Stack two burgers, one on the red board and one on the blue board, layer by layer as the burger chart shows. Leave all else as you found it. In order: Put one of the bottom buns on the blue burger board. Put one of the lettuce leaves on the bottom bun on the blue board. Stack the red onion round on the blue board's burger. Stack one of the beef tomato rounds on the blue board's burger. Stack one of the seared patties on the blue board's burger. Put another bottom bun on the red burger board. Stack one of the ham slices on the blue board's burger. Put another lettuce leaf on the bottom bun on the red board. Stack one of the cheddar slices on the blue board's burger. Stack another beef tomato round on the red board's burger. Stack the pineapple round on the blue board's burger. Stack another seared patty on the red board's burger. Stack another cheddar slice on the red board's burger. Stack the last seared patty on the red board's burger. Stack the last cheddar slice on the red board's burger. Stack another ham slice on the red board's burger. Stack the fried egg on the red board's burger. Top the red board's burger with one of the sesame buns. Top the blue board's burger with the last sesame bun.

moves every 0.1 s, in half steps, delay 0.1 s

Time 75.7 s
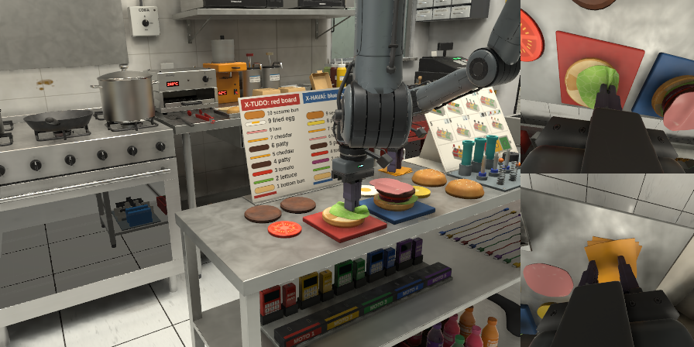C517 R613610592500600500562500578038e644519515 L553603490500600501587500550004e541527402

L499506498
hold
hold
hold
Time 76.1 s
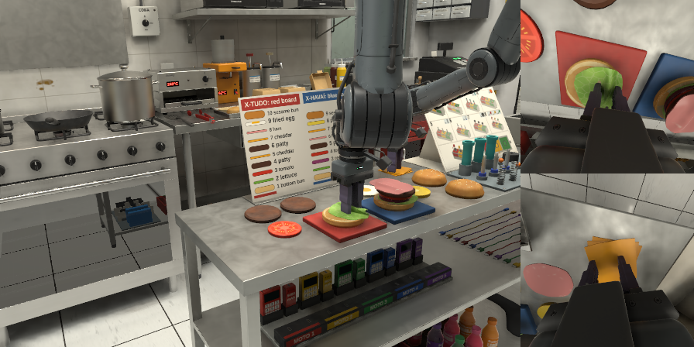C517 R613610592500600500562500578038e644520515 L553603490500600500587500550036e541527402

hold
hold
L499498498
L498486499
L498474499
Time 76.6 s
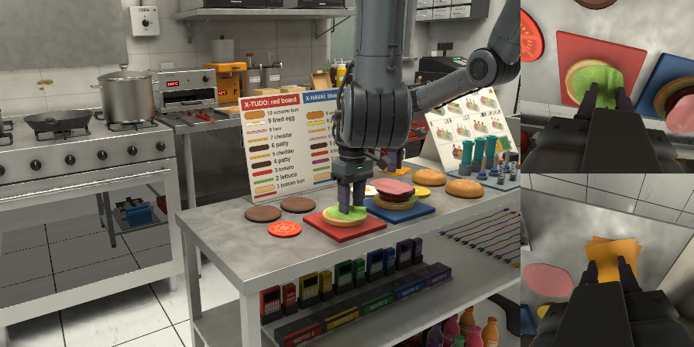C517 R613610592500600500562500578038e644520515 L553603490500600500586500550036e541527402

L492458498
L481454495498500499540
L454468492498500499540
L433486487500500500540
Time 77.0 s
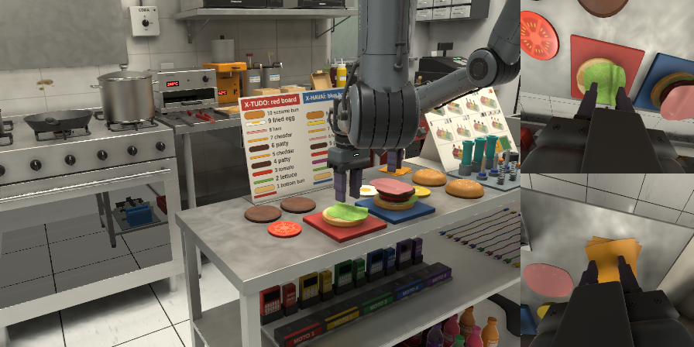C517 R613610592500600500562500578038e644520515 L548594489500600500587500550036e544527399

L416498482500500500540
L408502482500502500540
L403502483500502500531
L406504482
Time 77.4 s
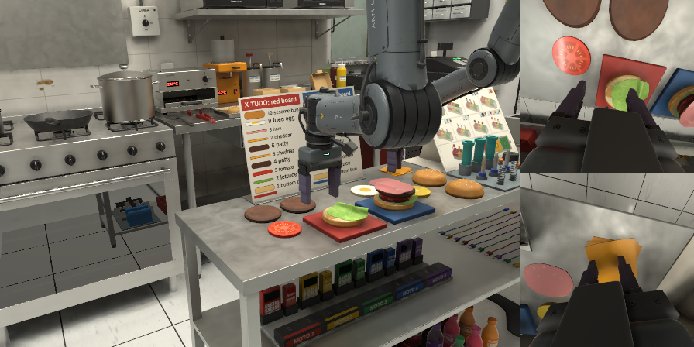C517 R613610592500600500562500578038e644520515 L530593486501600500587499549076e548526398

L414512482
L425522485
L453532492
L476534496
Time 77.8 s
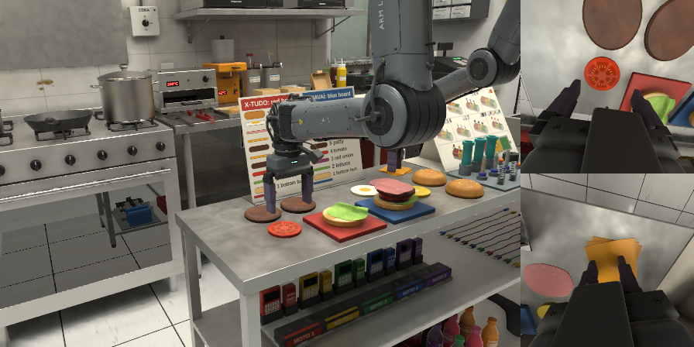C517 R613610592500600500562500578038e644520515 L513597483501600500587499549094e551527402

L490522497
L496508499
hold
hold
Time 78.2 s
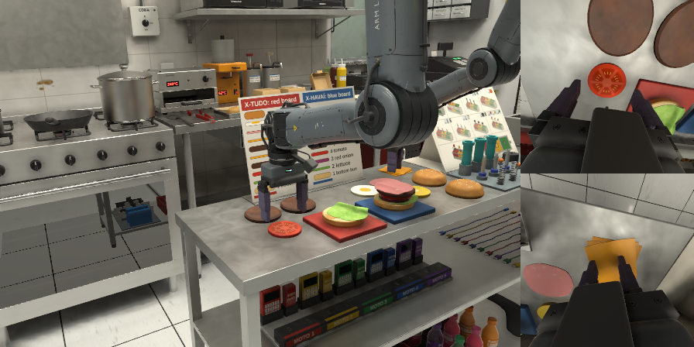C517 R613610592500600500562500578038e644520515 L511601482501600500587500549094e549527403

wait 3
R501506496498500499490
R501506496498500499490
R501506496500500500490
hold
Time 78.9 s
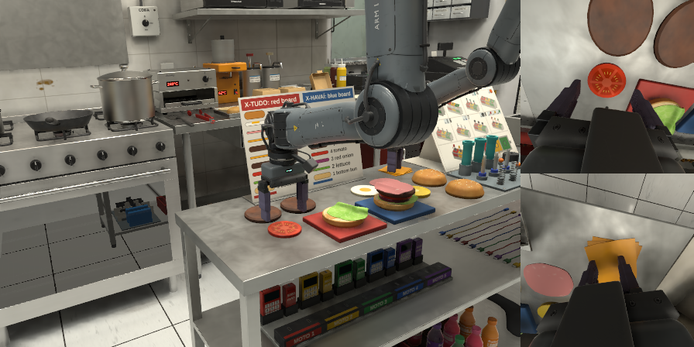C517 R613610592500600500562500578038e644519515 L511601482500600500587500549094e549527403

R501506496500502500490
R501506496500502500490
R501506496498500499490
R501506496498500499490
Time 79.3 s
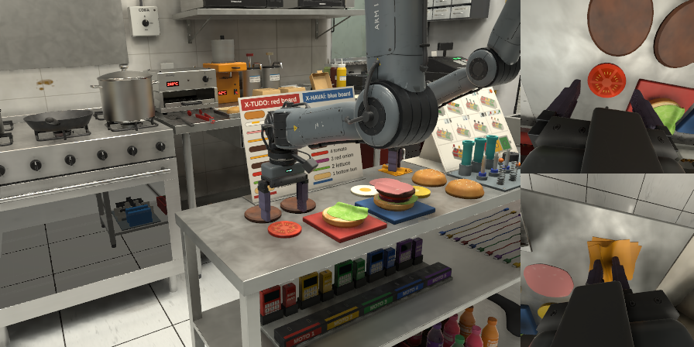C517 R613610592500600500563500578020e644520515 L511601482500600500587500549094e549527403

R501506496500500500492
L501500498
R501506496500500500497
hold
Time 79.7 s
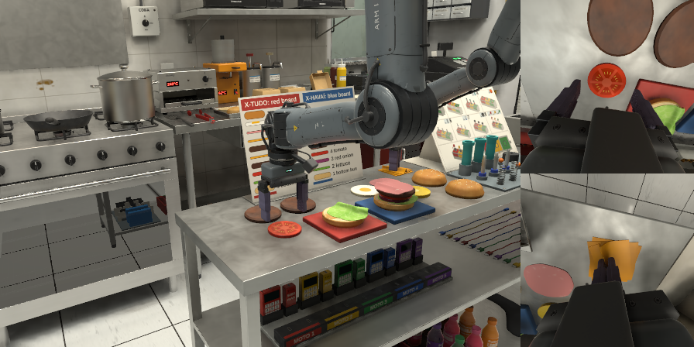C517 R612610592500600500563500578004e644519515 L511601482500600500587500549094e549527403

R501504496
R501492496
R501476496
R500456494498500499508
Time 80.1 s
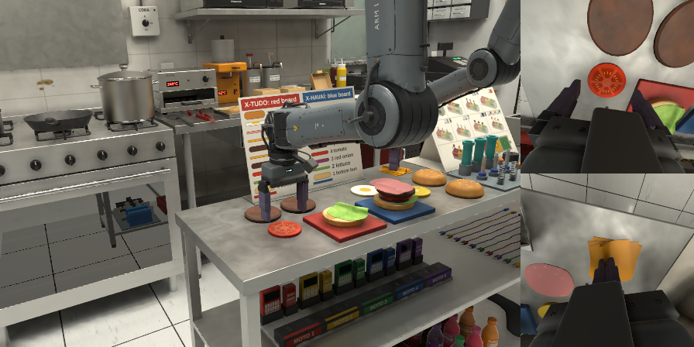C517 R612609591500600500563500578004e645520514 L511601482500600500587500549094e549527403

R497440487
R491438465
R485446440
R486460441
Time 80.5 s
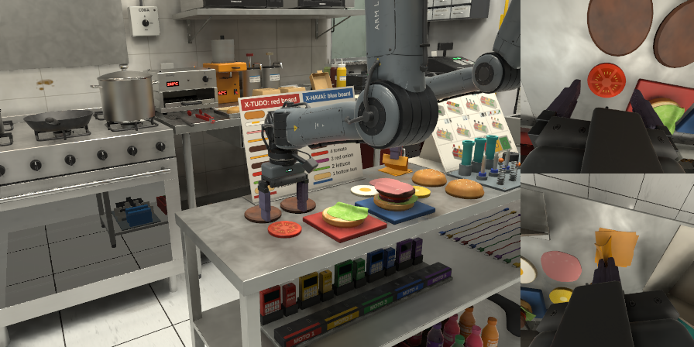C517 R611596586500600500563500578004e645525503 L511601482501600500587500549094e549527403

R489472456
R493484478
R498496491500500500500
hold
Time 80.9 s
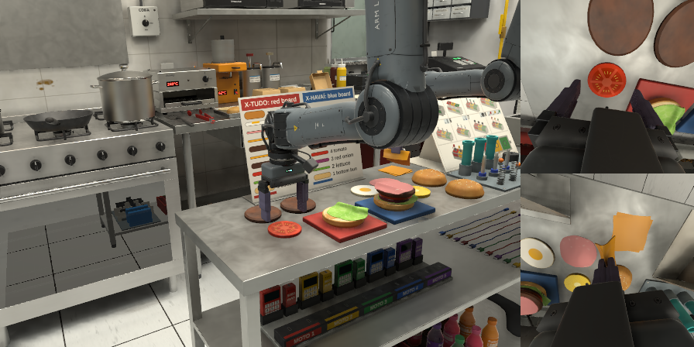C517 R609591578500600500563500578004e645526497 L511601482501600500587500549094e549527403

hold
hold
hold
R495486486 L500514500e484500498
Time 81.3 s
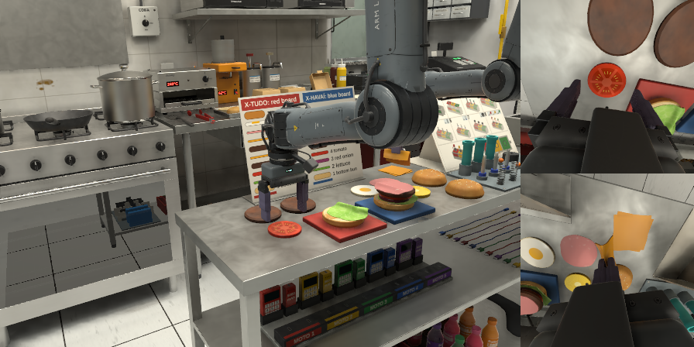C517 R609591578500600500563500578004e645526496 L511601482500600500587500549094e549527403

R492468467 L500528500
R485460440 L499536498
R483458421 L502538499
R479472408 L502532499
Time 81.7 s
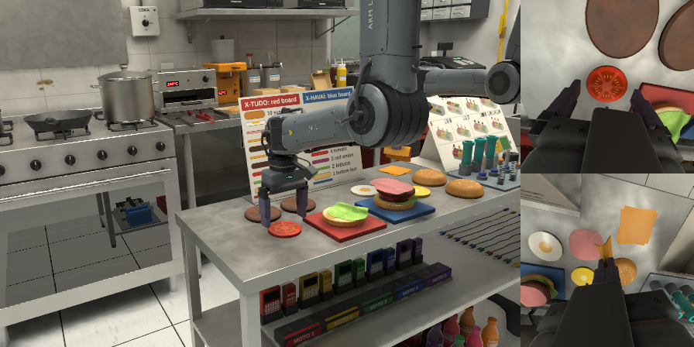C517 R607585571500600500563500578004e645528489 L511606482500600500587500549094e545527403

R476488401 L498524499501500502500
R475496396 L498514499
R475500396 L500504500500500500485
R475500396e534496443
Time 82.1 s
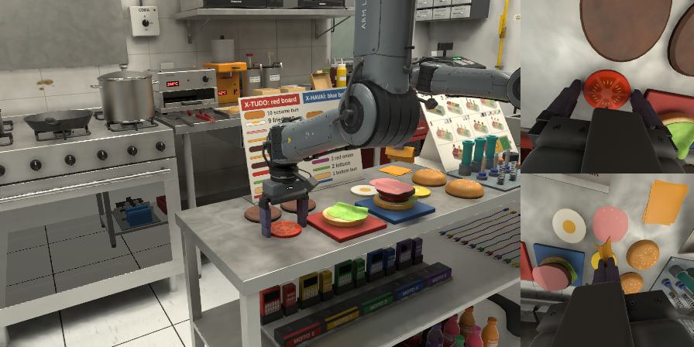C517 R602580549500600500563499578004e650528473 L511612482500600500587500549094e542527403

R477502399
R475504405
R475508415
R472518426
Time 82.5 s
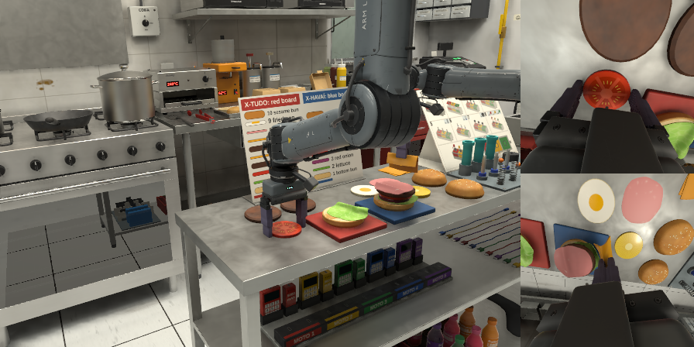C517 R596581527501600500563499578004e659527464 L511612482500600500587500549080e543528403

R469528438 L500502500
R465528445
R461524451 L500500500
R465518458 L500488500
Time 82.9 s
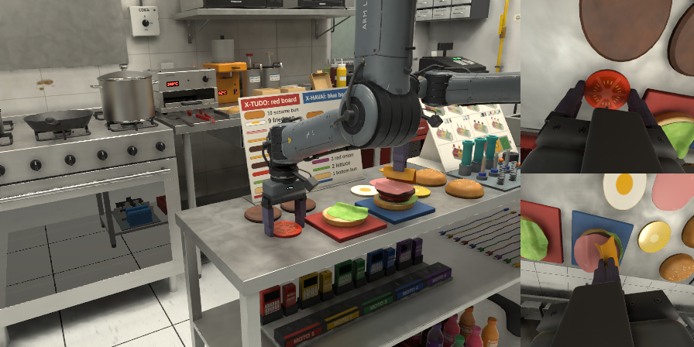C517 R588586511501600500563499578004e666527468 L511612482500600500587500549079e543528403

R472514464 L500470500
R488512482 L500450500
R501516502 L502438501
R508518510 L506434502
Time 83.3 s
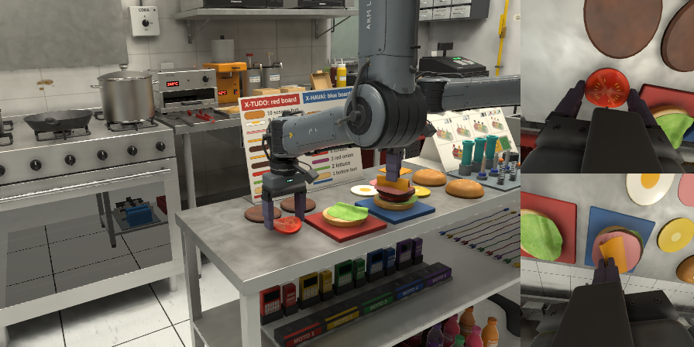C517 R583589505501600500563500578004e666527470 L511605482500600500587500549079e545527402

R508518510 L514440504
R508518510 L534460505
R506516508500500500537 L552478505
R505512503 L552490505
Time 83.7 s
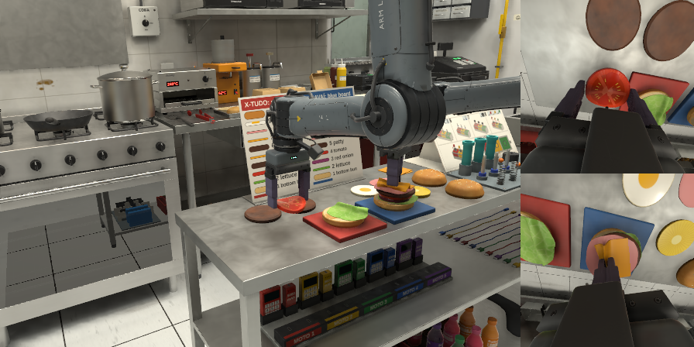C517 R585593508500600500563500578004e666527470 L517592483500600500587500549079e551527400

L542496505
L524498504
R501502498
hold
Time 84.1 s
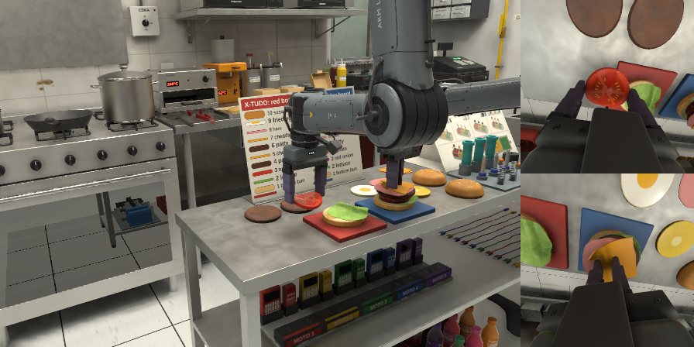C517 R585594508500600500563500578034e666527471 L524591484500600500587500549079e550527398

hold
hold
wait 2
R500500500
R500486500500504500500
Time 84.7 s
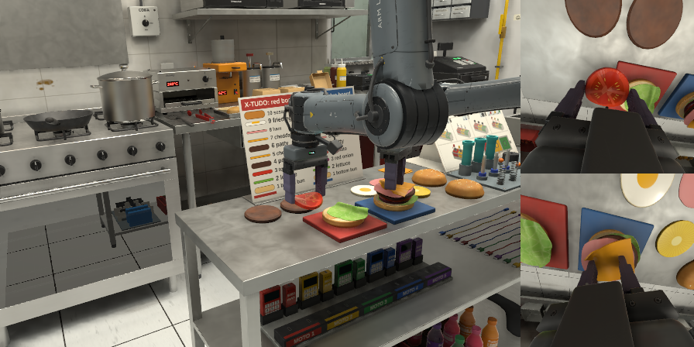C517 R585594508500600500563500578041e666527471 L524591484500600500587500549079e550527399

R502470501500506500500
R508458508500508500500
R519454523500512500540
R537470547500514500540
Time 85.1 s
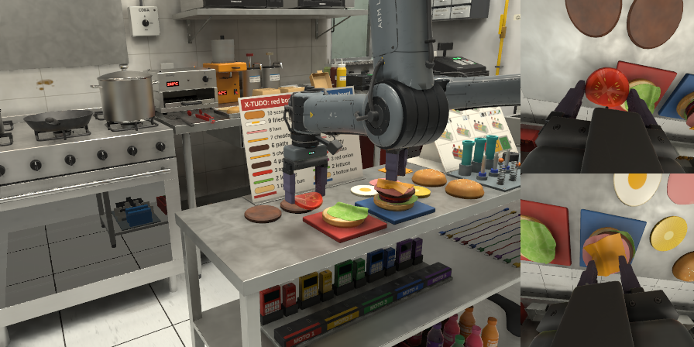C517 R587586510500600500568500573041e666527466 L524591484500600500587500549079e551527399

R555492566500516500540
R565502575500518500540
R567502577501518498540
R564506579502518499539
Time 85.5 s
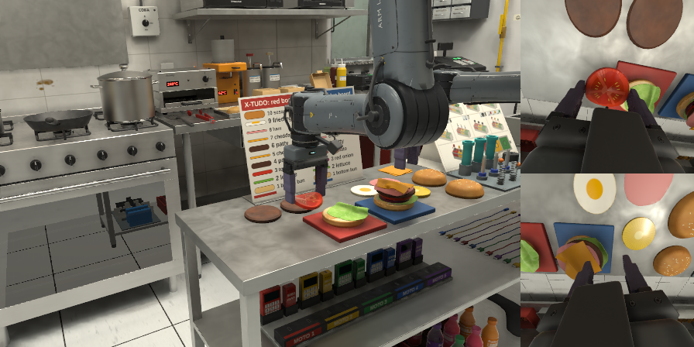C517 R599585524500600499576501565062e664526462 L524591484500600500587500549079e551527399

R561516574502518501500
R544540553500518500500
R525562531501516498500
R511564515502512499500
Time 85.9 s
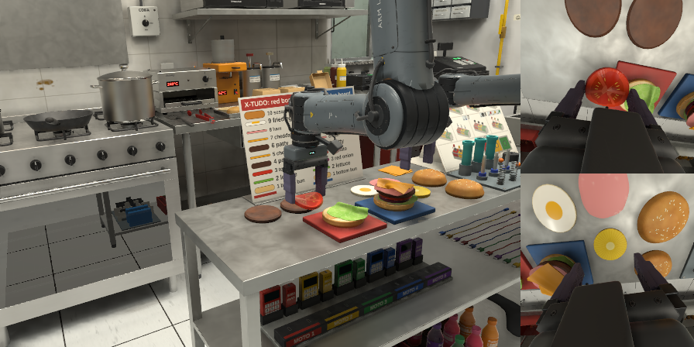C517 R611594537500600499585500553094e660527463 L524591484500600500587500549079e550527398

R505552505502510501500
R500528500
R498508499
L500500500
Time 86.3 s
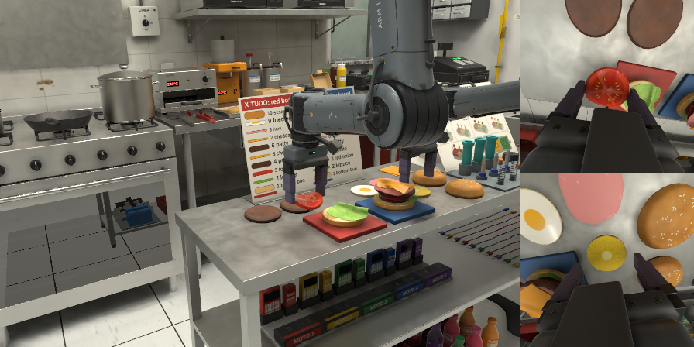C517 R612601538500600500587500549094e661527465 L524591484500600500587500549079e550527398

hold
R501502498 L504500501
R500516500 L518500503
R498530499 L538502504
R498536499 L562504508
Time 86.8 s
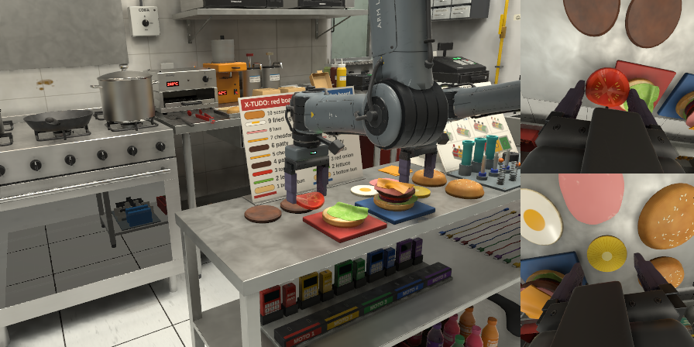C517 R612603538500600500587500549094e662527466 L527591484500600500587500549079e549526397

R498536499 L578504510
R500532500 L580508510
R500526500 L570514508
R500516500 L546528506
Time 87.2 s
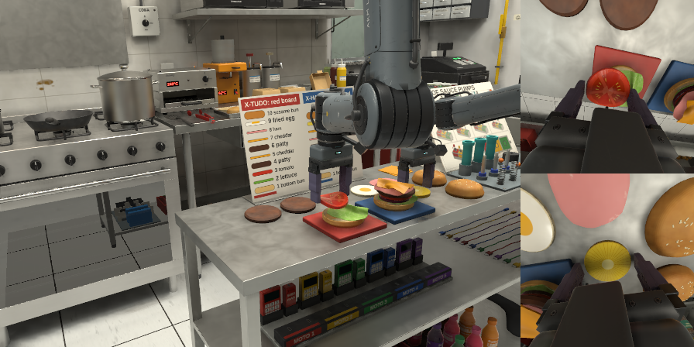C517 R611611538500600500587500549094e662528469 L543593486499600500587501549079e543526397

R500504500500500500487 L522542504
R500502500 L508540502
L502526501501500498515
L500512500
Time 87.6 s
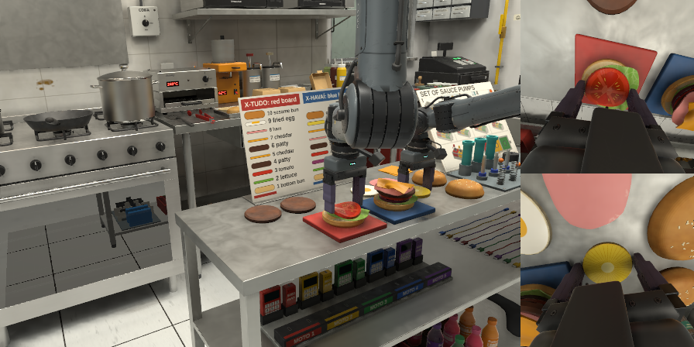C517 R611612538500600500587500549084e662528469 L548601487500600500587500549079e541527399

hold
hold
hold
hold
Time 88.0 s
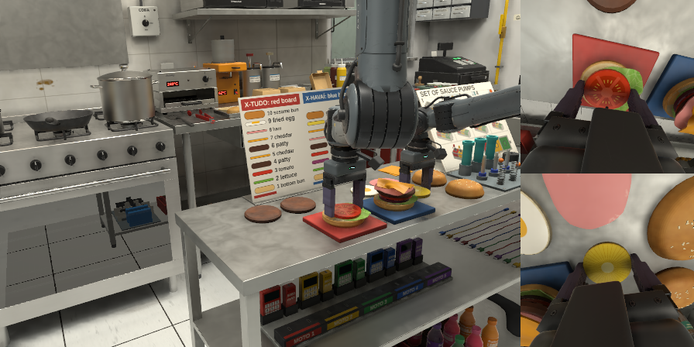C517 R611612538500600500587500549082e662528469 L548602487500600500587500550088e541527399

hold
L498486499500504500500
L495472503500508500500
L479466509500512500500
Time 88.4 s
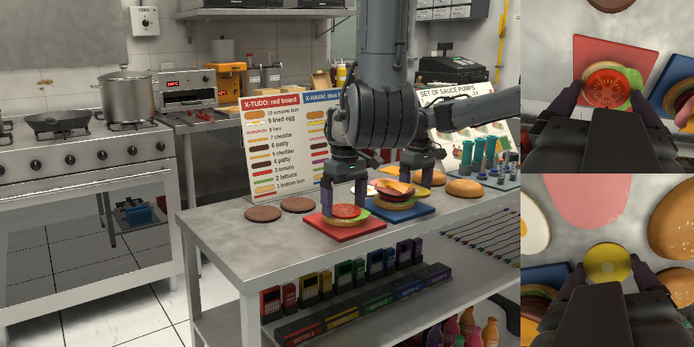C517 R611612538500600500587500549082e662528469 L548601486500600500588500548094e542527398

R500500500 L459466514500516500500
R500486500 L436480525500520500500
R500470500 L417496532500524500500
R498450499 L408502536499526502500
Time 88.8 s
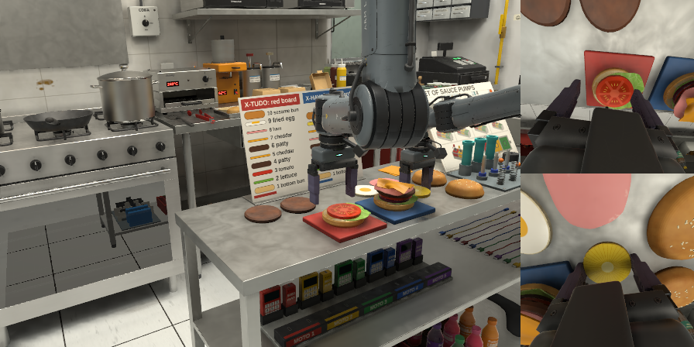C517 R611610538500600500587500549082e662528469 L539594490500600500593500538094e545527401

R498436499 L408502534499524502500
R500428500 L407504534500524500500
R500426500 L408506534500526500500
R495430497 L410512535500524500500
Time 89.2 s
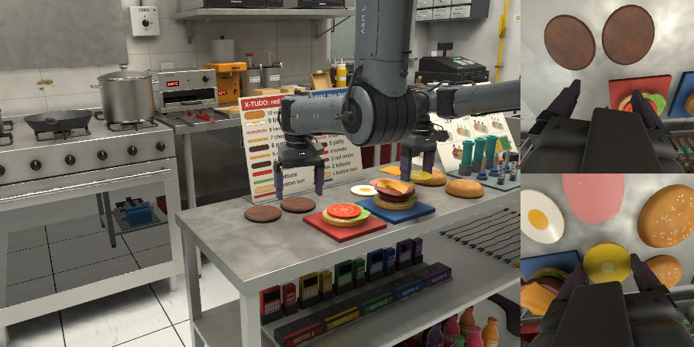C517 R611597538500600500587500549082e661527464 L519595498500600500598500519094e544529413

R490440489 L416518530499522502500
R478460474 L434518524499518502500
R465480458 L455516515500512500500
R468492457 L478510507502506501500
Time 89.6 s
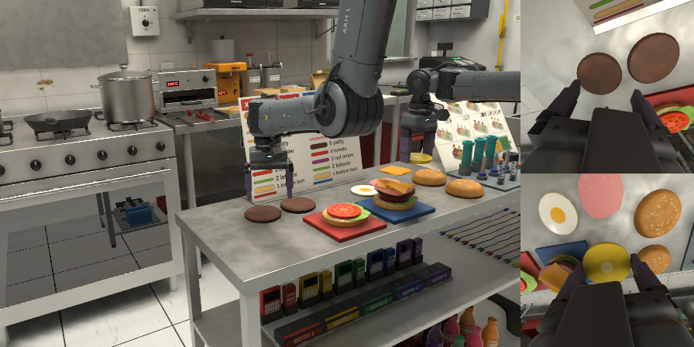C517 R608584535500600500587500549082e660527461 L501598505500600499600500502094e534528425

R474496466 L493502502
R486498482
hold
hold
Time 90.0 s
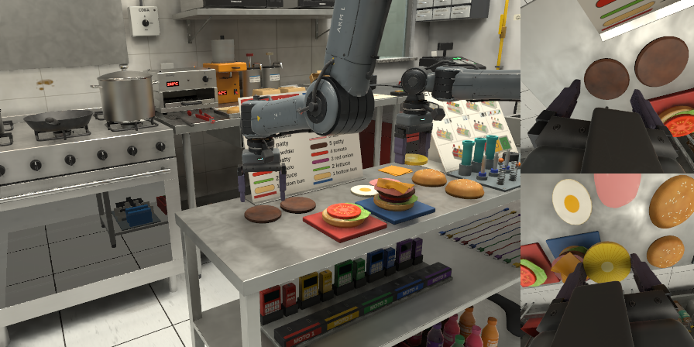C517 R603583528500600500587500549082e664526461 L498600506500600500600500499094e532527426

hold
R487500486 L501518498
R473502468 L501536498
R457502452 L499540498498500499500
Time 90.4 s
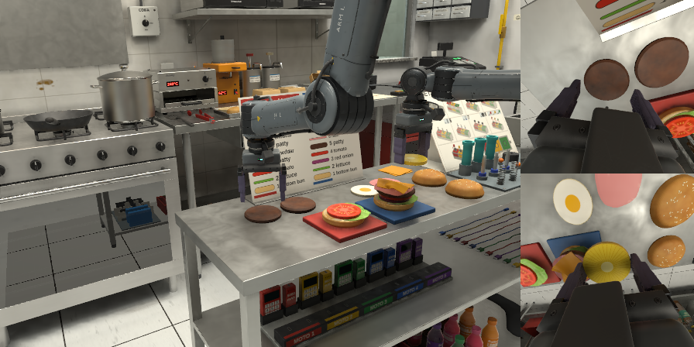C517 R602583527500600500587500549082e664526461 L498601506500600500600500499094e531527426

R448504439 L500538500
R448506439 L499534502
R456514445 L501528498
R470528463 L501518498
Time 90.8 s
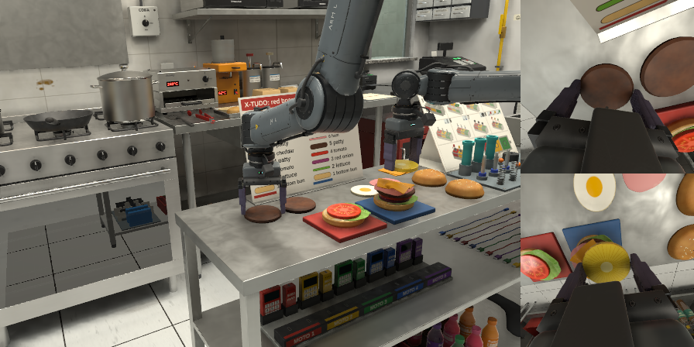C517 R591584515500600500587500549082e667526466 L498610506500600499600500499094e527526427

R486542482 L503512497501500498490
R496538493 L507508498501500498490
R501528498500500500512 L507506498501500498490
R502514501
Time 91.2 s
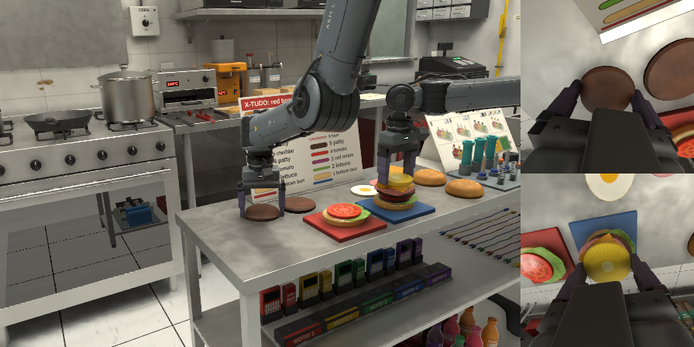C517 R587592509500600500587500549082e667527470 L498611506499600500600501499094e527526427

R502504501 L505504497499500498500
L505504497499500498490
L504502499501500498490
hold
